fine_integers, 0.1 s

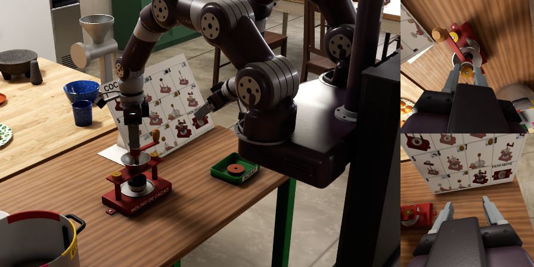R 509 -167 1046, 71 3 -70, 4 -100 0, 70. L 529 136 1055, 0 -1 -100, -73 68 -1, 36. Base. Camera -499 1088 1786, 57 -69 -45, -77 -64 0
50872,-16723,104647,-28784,-541,-12083,7001,52892,13603,105475,12554,-28773,114,3599,0,0,0

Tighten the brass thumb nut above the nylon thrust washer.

50838,-16754,104656,-28778,-538,-12083,7001,52866,13623,105477,19377,-24705,107,3598,20,18,-1
